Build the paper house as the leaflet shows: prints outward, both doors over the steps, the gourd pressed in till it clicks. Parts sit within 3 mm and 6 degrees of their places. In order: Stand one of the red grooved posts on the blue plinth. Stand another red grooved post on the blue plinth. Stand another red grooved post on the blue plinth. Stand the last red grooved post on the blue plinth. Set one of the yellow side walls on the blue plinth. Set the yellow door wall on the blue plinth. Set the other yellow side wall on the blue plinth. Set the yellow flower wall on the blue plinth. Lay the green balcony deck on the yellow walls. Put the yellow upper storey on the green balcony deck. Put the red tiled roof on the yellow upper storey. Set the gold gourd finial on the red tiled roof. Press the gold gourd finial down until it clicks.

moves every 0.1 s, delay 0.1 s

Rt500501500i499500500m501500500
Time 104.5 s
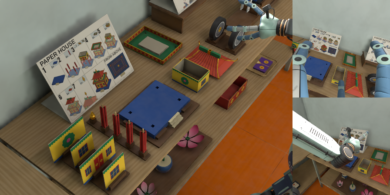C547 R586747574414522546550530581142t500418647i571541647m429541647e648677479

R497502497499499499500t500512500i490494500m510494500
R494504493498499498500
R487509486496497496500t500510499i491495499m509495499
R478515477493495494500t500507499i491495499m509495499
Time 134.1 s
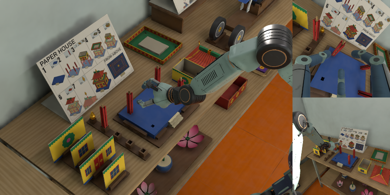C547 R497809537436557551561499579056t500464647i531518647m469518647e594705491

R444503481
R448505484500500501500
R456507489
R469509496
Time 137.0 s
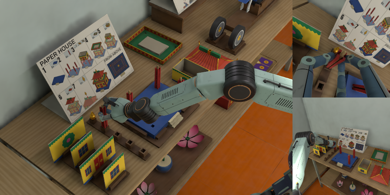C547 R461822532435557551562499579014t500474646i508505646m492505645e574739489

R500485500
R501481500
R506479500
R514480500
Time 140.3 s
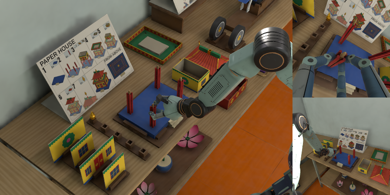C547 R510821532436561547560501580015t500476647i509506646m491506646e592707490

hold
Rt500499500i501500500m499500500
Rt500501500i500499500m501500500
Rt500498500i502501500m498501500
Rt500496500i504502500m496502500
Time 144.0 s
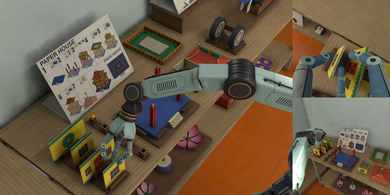C547 R471817471466579449421505561042t500471647i525515647m475515647e574739491

hold
hold
R500509501500500501500t500505500i495497500m505497500
R500517501
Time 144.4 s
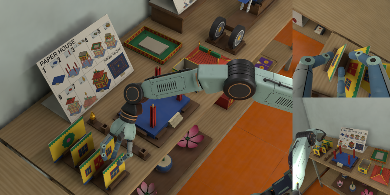C547 R472819471466579449421505561040t500472647i524514647m476514647e574739491

R500519501t500505500i495497500m505497500
R500516501t500505500i495497500m505497500
R500509500t500505500i495497500m505497500
Rt500505500i495497500m505497500
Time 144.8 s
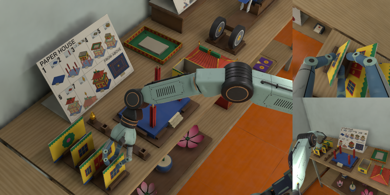C547 R472826471465579449421505561025t500479647i518510647m482510647e573743491

Rt500505500i495497500m505497500
Rt500505500i495497500m505497500
Rt500505500i495497500m505497500
Rt500505500i495497500m505497500
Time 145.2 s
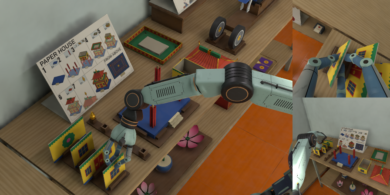C547 R472826471465579449421505561012t500486647i512507647m488507647e573743491

Rt500505500i495497500m505497500
Rt500505500i495497500m505497500
Rt500500499i498499499m506497499
Rt500506496i492495495m508495495
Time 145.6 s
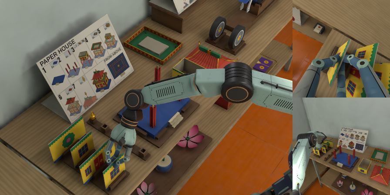C547 R472826471465579449421505561004t500489648i508505648m493505648e573743491

Rt500516490i481488486m518488486
Rt500525484i472483475m526483476
Rt500526483i470483473m528483474
Rt500525484i471483474m528483474
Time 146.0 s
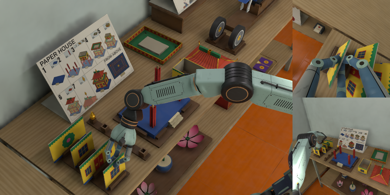C547 R472826471465579449421505561000t500491646i505504645m495504646e573743491

hold
hold
R500496500
R500491500
R500484501
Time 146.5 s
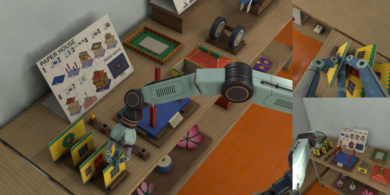C547 R472824471465579449421505561000t500491646i505504645m495504646e573741491

R500479502
R502476504501503499500
R506475508503507497500
R514471517505513493500
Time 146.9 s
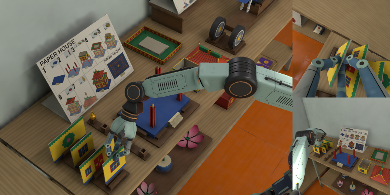C547 R472815473464580451423505564000t500491646i505504645m495504646e575737491

R521467527506520490500
R525467532507526490500
R526469534508529491500
R526471535508531493500
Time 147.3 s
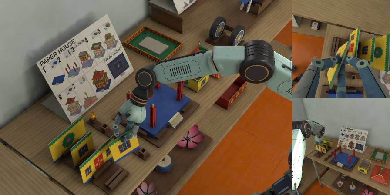C547 R483800487462589474453506588000t500491646i505504645m495504646e587714489

R524473535507532495500
R523476535507532498500
R522477537507532501500
R522477540506533504500
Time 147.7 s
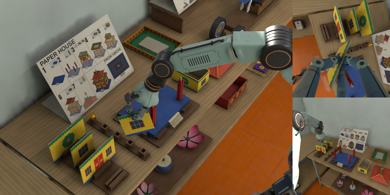C547 R493789503459591501499498600000t500491646i505504645m495504646e599701487

R522478542505532507500
R519479548504531509500
R514482551503529511500
R505488550502525510500
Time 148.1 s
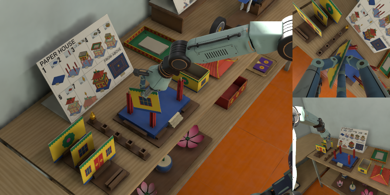C547 R501780524453585526544497590000t500491646i505504645m495504646e608693488

R497495545502519509500
R490502534502511506500
R487508522501505503500
R491508512
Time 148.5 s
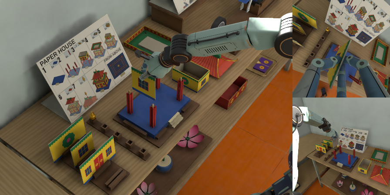C547 R497780539452580536560500580000t500491646i505504645m495504646e604697492

R497507503
R500504500
hold
hold
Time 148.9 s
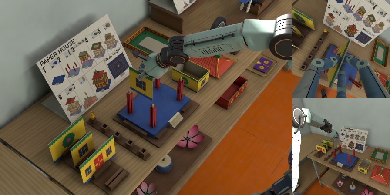C547 R497782540451579536560500580000t500491646i505504645m495504646e603698492

hold
R500505499500501500500
R500511498
R499513499
R499513500501500500500
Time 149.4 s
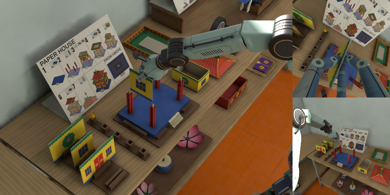C547 R497785540452580537561500579000t500491646i505504645m495504646e602699492

R500513500
R501515500
R501518500
R500522500
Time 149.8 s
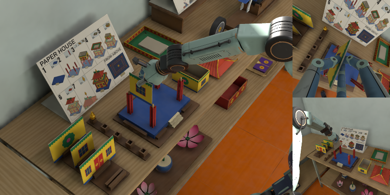C547 R497790540452579537561499579000t500491646i505504645m495504646e600700493

R500528500
R500532500
R500534500
R500533500
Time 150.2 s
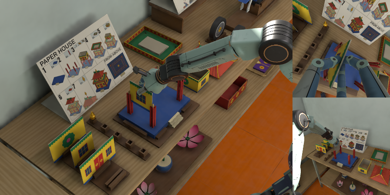C547 R497804540452579537561499579000t500491646i505504645m495504646e594706494

R500530500
R500527500
R500520500
R501514500
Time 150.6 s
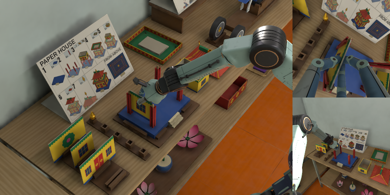C547 R497817540452579537561500579000t500491646i505504645m495504646e590711495

hold
R500502500
hold
hold
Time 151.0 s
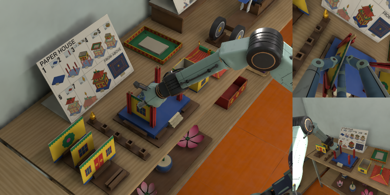C547 R497819540452579537561500579000t500491646i505504646m495504646e589712496

Rt500513493i484490489m515490489
Rt500500499i499500500m501500500
Rt500498500i502501500m498501500
Rt500496500i503502500m497502500
Rt500495500i505502500m494503500
Rt500494500i505502500m494502500
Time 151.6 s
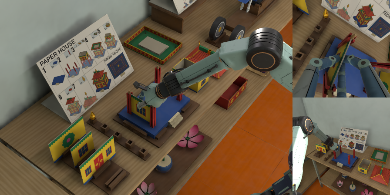C547 R497820540452579537561500579007t500486646i509506646m492506646e589712496

Rt500498500
Ri503501500
Rt500501501
Rm499500501
hold
Rm499500500
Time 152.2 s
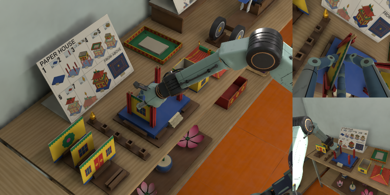C547 R497819540452579537561500579015t500484647i514508646m486508647e589712496

hold
R500497500t500488500i510506501m490506500
R500494500t500487500i512507501m489507500
R500487500
R500479500i505503500m495503500
R500474500
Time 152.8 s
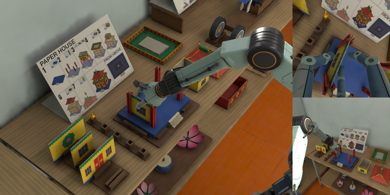C547 R497815540452579537561500579040t500472647i524514647m476514647e592709495

R500474500
R500479500
R500486500
R500492500
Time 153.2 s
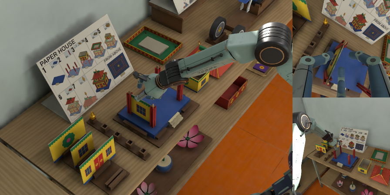C547 R497805540452579537561500579042t500471647i525515647m475515647e595705494

hold
hold
hold
B501500498
B505499491
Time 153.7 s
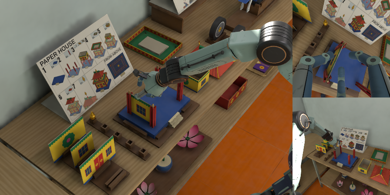C547 R497804540452579537561500579042t500471647i525515647m475515647e595705494

B511497480
B517495470
B522494461
B526493451
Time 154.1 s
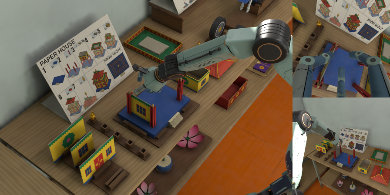C547 R496804551455579541566500575042t500471647i525515647m475515647e590705499

B530491444
B534490437
B537488431
B539488427
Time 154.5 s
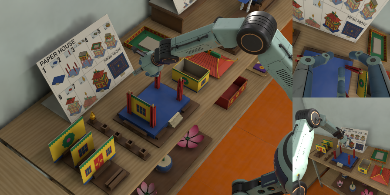C547 R497804579463579548579500562042t500471647i525515647m475515647e580705512

B541487425
B542486421
B542486420
B542487422
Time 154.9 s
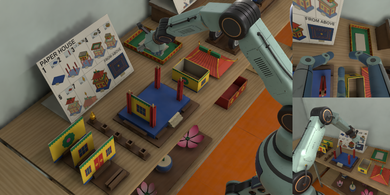C547 R506804615475579556591500542042t500471647i525515647m475515647e571705531

B541488425
B539488428
B535489433
B532490439
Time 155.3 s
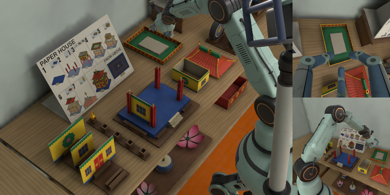C547 R522804647488579560598500520042t500471647i525515647m475515647e566705550

B529491446
B524493455
B520495464
B514496474
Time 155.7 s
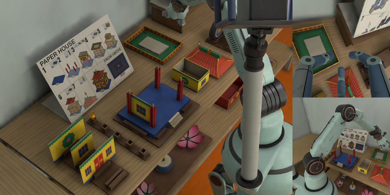C547 R537804667498579561600500505042t500471647i525515647m475515647e566705563

B509498483
hold
hold
hold
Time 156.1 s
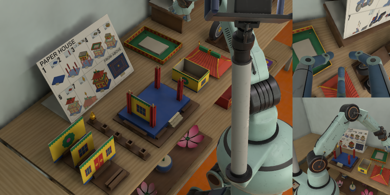C547 R542804672500579561600500500042t500471647i525515647m475515647e566705566

hold
hold
R498497496500499500500
R495493489499498499500
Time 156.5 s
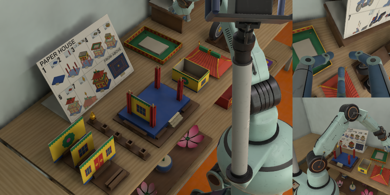C547 R542804671500579561600500501042t500471647i525515647m475515647e566704565

R490492477498496497500
R484494466496493496500
R479495456495490495500
R476496449494487494500
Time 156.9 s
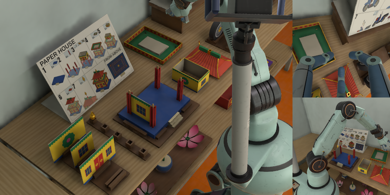C547 R537801660499581558599495509042t500471647i525515647m475515647e565698557

R475497445493486492500
R474499445493485492500
R474500446493483492500
R475500445492482492500
